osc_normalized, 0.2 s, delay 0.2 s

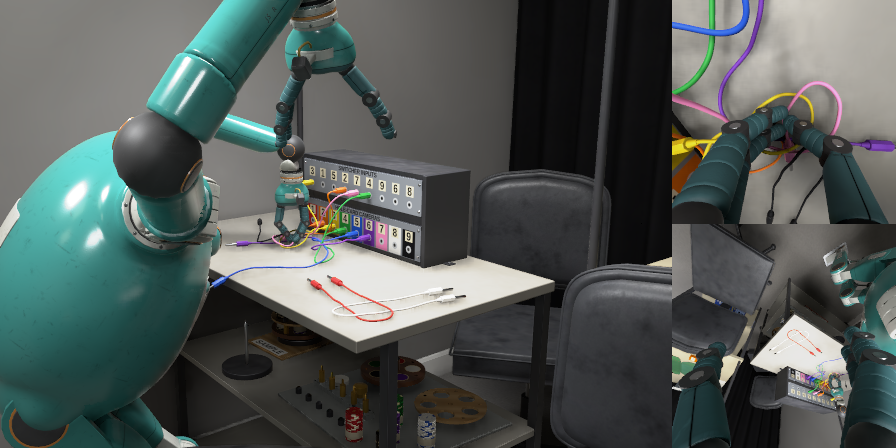R 280 -402 392, 25 25 -94, -83 55 -7, 126, tips 0 -75 146, 12 74 147, -12 74 147. L 442 452 25, 1 1 -100, -100 0 -1, 0, tips 0 7 146, 12 -4 148, -12 -5 147. Base. Camera -17 -1315 490, 30 92 -23, 95 -31 0

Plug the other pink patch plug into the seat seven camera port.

[0.000, 0.000, 0.000, 0.000, 0.000, 0.000, -1.00, 0.000, 0.000, 0.000, 0.000, 0.000, 0.000, 0.000, 0.000, 0.000, 0.000, 0.000, 0.000, 0.000, 0.000, 0.000, 1.00, 0.000, 0.118, 0.090, 0.000, -0.112, 0.064, 0.000, -0.115, 0.061, 0.000, 0.000, 0.000]
